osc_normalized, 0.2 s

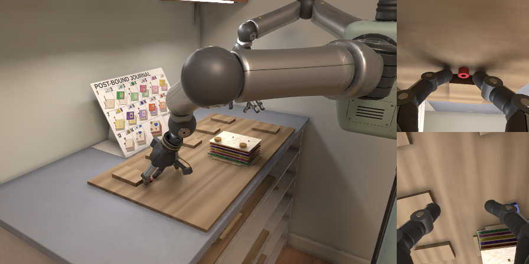R 536 -215 992, 0 0 -100, -99 13 0, 52, tips 0 -36 145, 23 103 129, 0 34 147, -23 103 129. L 593 307 890, 50 -1 -86, 1 100 0, 23, tips 0 21 145, 23 -102 129, 0 -20 146, -23 -98 133. Base. Camera 49 948 1373, 47 -80 -37, -86 -51 1

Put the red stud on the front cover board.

[0.000, 0.000, 0.000, 0.000, 0.000, 0.000, 0.17, 0.000, 0.000, 0.000, 0.000, 0.000, 0.000, 0.000, 0.000, 0.000, 0.000, 0.000, 0.000, 0.006, -0.001, 0.016, 0.000, 0.000, 0.000, 0.72, 0.000, -0.020, -0.003, 0.000, 0.000, 0.000, 0.000, 0.027, -0.001, 0.000, 0.000, 0.000, 0.000, 0.000, 0.000]
